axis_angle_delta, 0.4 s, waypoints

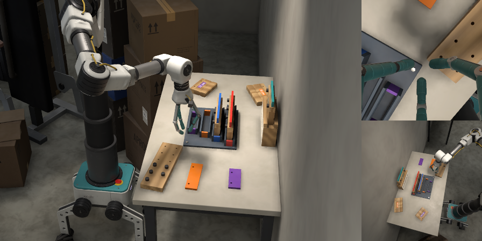R 470 -312 111, 7 0 -100, -100 -1 -7, 26, tips 0 -19 200, 17 10 200, -17 9 200. Base. Camera 675 -2067 1381, -10 82 -57, 99 13 0

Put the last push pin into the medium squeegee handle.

position: -5.3 -14.8 -4.5; rotation: 0.03 1.00 -0.01 3.6; gripper: 2.6; index: 0.0 0.0 0.0; middle: 0.0 0.0 0.0
base: 0.0 0.0 0.0
